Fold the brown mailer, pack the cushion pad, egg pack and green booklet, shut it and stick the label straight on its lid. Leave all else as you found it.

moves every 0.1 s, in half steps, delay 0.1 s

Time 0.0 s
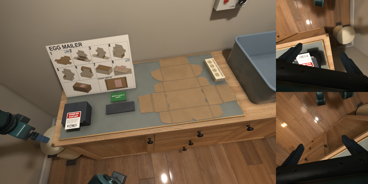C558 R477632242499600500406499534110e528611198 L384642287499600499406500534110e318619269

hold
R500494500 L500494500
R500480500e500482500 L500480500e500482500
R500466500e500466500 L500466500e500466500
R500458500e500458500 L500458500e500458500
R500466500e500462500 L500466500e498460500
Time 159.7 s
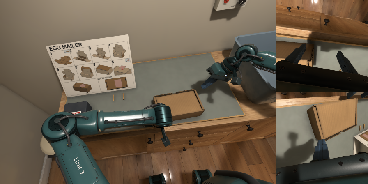C558 R568652344452587492414451487000e645596294 L503667305489596526401489498090e439597278

R514500504 L372492558543536537500e438484428
L374492558540542540495e439488422
Re498502500 L373492554542544545500e439498408
L371490539544546547495
L371488523543546549500e443530356
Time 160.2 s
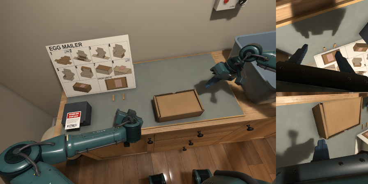C558 R572652345453588494413453486000e648595293 L470665319477572566415452522076e422594257

L381488500539544548495e453530343
L387488483538542546500
L405490470535538540495
L419492460531534535500
L430494455527530532495
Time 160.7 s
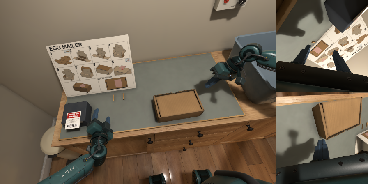C558 R572651345453588493413453486000e648595293 L440662315488534593453415525065e412597215

L432494451526530530500
L435492450526528528495e503480454
L435494446524528528500
L427494445527532532495
L412498440529536535500
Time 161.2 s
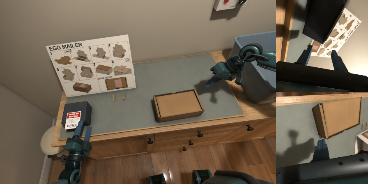C558 R572651345453588494413453486000e648594293 L421661301507511599483402512050e413593203

L414502453526532528495
R500500500 L425508477517524519500
L452506497510512512495
L477502503
L496500501502500500495
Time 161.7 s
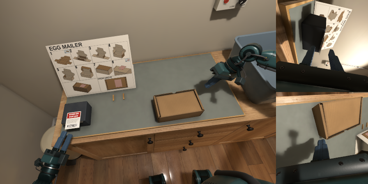C558 R572652345454588494413453486000e648594293 L405662294524500597500400500040e412596211

hold
L500500500500500500495
hold
L502498500500498500495
L506498517
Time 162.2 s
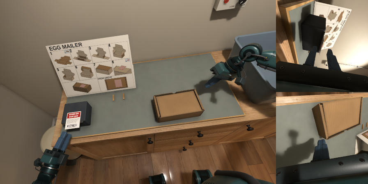C558 R572652345454588494413453486000e648594293 L405662294524500597500400500025e412596211

L509500538500500500497
L510500544
L507500531
L504500515
hold
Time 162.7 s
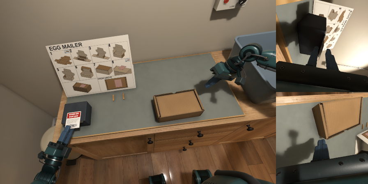C558 R572652345454588494413453486000e648594293 L407662302524500597500400500022e412597214

hold
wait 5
L500500498500500500496
hold
L500500500500500500496
hold
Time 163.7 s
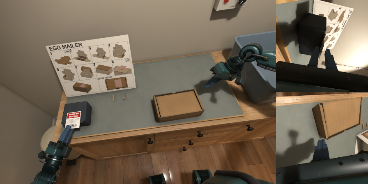C558 R572652345454588494413453486000e648594293 L407662302524500597500400500015e412597214

L500500500500500500496
hold
L500500500500500500497
hold
L500500500500500500497
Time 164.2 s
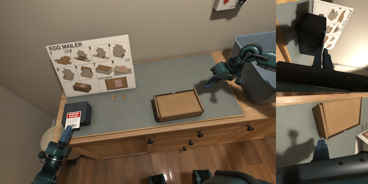C558 R572652345454588494413453486000e648594293 L407662302524500597500400500005e412597214

hold
hold
hold
L500492500
L506482501
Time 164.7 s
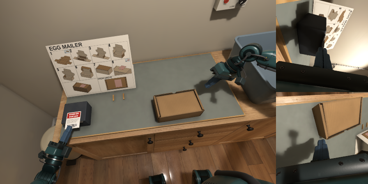C558 R572652345454588494413453486000e648594293 L407661302524500597500400500000e412597213

L536462503498500500500
L574450507
L598452511496500499500
L609468514496500499500
L613480515496500499500
